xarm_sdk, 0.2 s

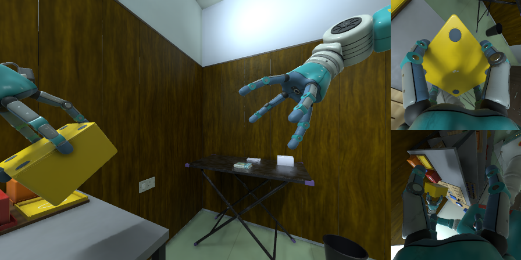R 464 -146 268, -1 72 -69, -100 -5 -5, 126, tips 0 -72 123, 72 0 123, 0 72 123, -72 0 123. L 421 247 220, 51 -32 -79, 67 -43 61, 110, tips 0 61 125, 64 0 124, 0 -62 125, -64 0 124. Base. Head 0 0. Camera 167 0 244, 100 0 0, 0 -100 0
right.set_servo_cartesian([464.2, -145.5, 267.6, -176.2, 45.9, -84.4])
right.set_gripper_position(850)
right.move_thumb(0.0, -72.4, 123.3)
right.move_index(72.3, 0.0, 123.1)
right.move_middle(0.0, 72.3, 123.1)
right.move_ring(-72.4, 0.0, 123.1)
left.set_servo_cartesian([420.8, 247.1, 219.6, 142.6, -0.1, 57.7])
left.set_gripper_position(742)
left.move_thumb(0.0, 61.4, 125.2)
left.move_index(63.7, 0.0, 124.1)
left.move_middle(0.0, -62.1, 124.7)
left.move_ring(-63.6, 0.0, 124.0)
base.move(0.0, 0.0, 0.0)
head.move(0.1, 0.1)

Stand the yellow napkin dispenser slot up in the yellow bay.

right.set_servo_cartesian([462.1, -125.3, 290.5, -175.6, 55.5, -84.3])
right.move_thumb(0.0, -72.3, 123.4)
right.move_index(72.6, 0.0, 123.3)
right.move_middle(0.0, 72.6, 123.3)
right.move_ring(-72.7, 0.0, 123.3)
left.set_servo_cartesian([423.5, 227.0, 240.8, 135.7, -0.1, 51.6])
left.set_gripper_position(641)
left.move_thumb(0.0, 23.6, 123.0)
left.move_index(3.5, 0.0, 113.8)
left.move_middle(0.0, -2.8, 114.5)
left.move_ring(-2.4, 0.0, 112.8)
